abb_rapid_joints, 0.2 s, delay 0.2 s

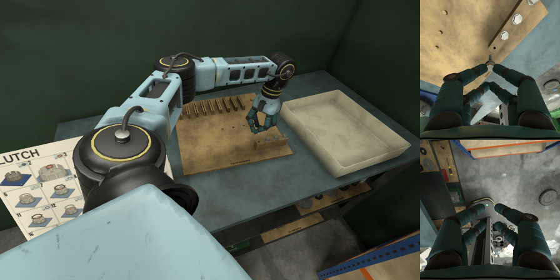R joints 93 64 -82 113 -85 100 -23, 434 -260 273, 0 0 -100, -30 -95 0, 15, tips 19 -16 131, 19 15 131, -19 16 131, -19 -16 131. L joints 74 58 -79 72 -93 94 -60, 499 401 137, -18 -3 -98, 28 -96 -2, 6, tips 18 11 129, 19 -11 129, -19 -6 130, -19 4 130. Torso joints 741. Base. Head 58 49. Camera 95 67 639, 34 56 -75, 85 -52 0
T_ROB_R: MoveAbsJ [92.9,63.9,-81.6,113.2,-84.7,99.5,-22.9], vmax, fine, tool0;
T_ROB_R: g_MoveTo 14.7;
T_ROB_R: Set_thumb [18.6,-15.6,130.6];
T_ROB_R: Set_index [18.6,15.4,131.0];
T_ROB_R: Set_middle [-18.6,15.8,130.7];
T_ROB_R: Set_ring [-18.6,-15.6,130.7];
T_ROB_L: MoveAbsJ [74.0,57.9,-79.4,72.1,-92.8,93.8,-59.9], vmax, fine, tool0;
T_ROB_L: g_MoveTo 6.4;
T_ROB_L: Set_thumb [18.5,11.5,129.5];
T_ROB_L: Set_index [18.6,-11.1,129.4];
T_ROB_L: Set_middle [-18.6,-5.7,129.9];
T_ROB_L: Set_ring [-18.6,3.9,130.2];
Set_torso [741.5];
Set_base [0.0,0.0,0.0];
Set_head [58.5,48.7];

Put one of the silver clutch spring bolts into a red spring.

T_ROB_R: Set_thumb [18.6,-15.6,130.4];
T_ROB_R: Set_index [18.6,15.2,130.9];
T_ROB_R: Set_ring [-18.6,-15.3,130.3];
T_ROB_L: MoveAbsJ [75.0,73.4,-77.1,85.3,-92.4,96.9,-21.4], vmax, fine, tool0;
T_ROB_L: g_MoveTo 0.0;
T_ROB_L: Set_thumb [18.6,-8.8,118.9];
T_ROB_L: Set_index [18.6,19.8,109.4];
T_ROB_L: Set_middle [-18.6,25.3,106.9];
T_ROB_L: Set_ring [-18.6,-28.1,106.2];
Set_base [0.0,-0.1,0.0];
Set_head [58.4,48.7];
